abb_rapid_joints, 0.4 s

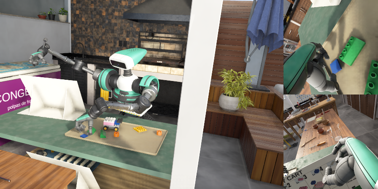R joints -16 108 55 68 136 -67 28, 580 -421 338, 20 80 -57, 97 -25 -1, 22, tips 16 21 106, 17 73 107, 6 44 74, -10 40 66, -22 39 59. L joints 90 20 -46 43 85 -84 -78, 706 147 19, 21 -1 -98, -1 100 -1, 26, tips 16 -18 107, 16 -75 108, 7 -44 74, -10 -40 66, -22 -39 60. Torso joints 152. Base. Camera 1514 989 568, -83 -49 -25, -52 85 7
T_ROB_R: MoveAbsJ [-16.1,108.0,54.8,68.3,136.0,-67.0,28.5], vmax, fine, tool0;
T_ROB_R: g_MoveTo 22.3;
T_ROB_R: Set_thumb [16.4,21.1,106.3];
T_ROB_R: Set_index [16.7,73.2,107.2];
T_ROB_R: Set_middle [6.4,43.5,74.2];
T_ROB_R: Set_ring [-9.9,40.4,65.9];
T_ROB_R: Set_little [-21.7,39.1,59.5];
T_ROB_L: MoveAbsJ [90.2,19.8,-46.0,42.6,85.0,-84.4,-78.2], vmax, fine, tool0;
T_ROB_L: g_MoveTo 25.9;
T_ROB_L: Set_thumb [16.1,-18.5,106.8];
T_ROB_L: Set_index [16.2,-75.2,108.0];
T_ROB_L: Set_middle [6.5,-43.6,73.8];
T_ROB_L: Set_ring [-9.8,-40.0,65.6];
T_ROB_L: Set_little [-21.5,-39.0,59.6];
Set_torso [151.6];
Set_base [0.0,0.0,0.0];

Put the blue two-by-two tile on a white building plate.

T_ROB_R: g_MoveTo 22.8;
T_ROB_R: Set_thumb [16.4,20.9,106.3];
T_ROB_R: Set_middle [6.4,43.5,74.3];
T_ROB_R: Set_ring [-9.9,40.4,66.0];
T_ROB_R: Set_little [-21.5,39.1,58.9];
T_ROB_L: MoveAbsJ [88.5,19.8,-45.8,42.7,84.7,-83.1,-79.1], vmax, fine, tool0;
T_ROB_L: g_MoveTo 26.0;
T_ROB_L: Set_thumb [16.0,-18.3,106.9];
T_ROB_L: Set_index [15.9,-75.2,108.0];
T_ROB_L: Set_middle [6.5,-43.6,73.9];
T_ROB_L: Set_ring [-9.8,-40.0,65.8];
T_ROB_L: Set_little [-21.0,-39.1,59.1];
Set_base [0.0,-0.1,0.0];
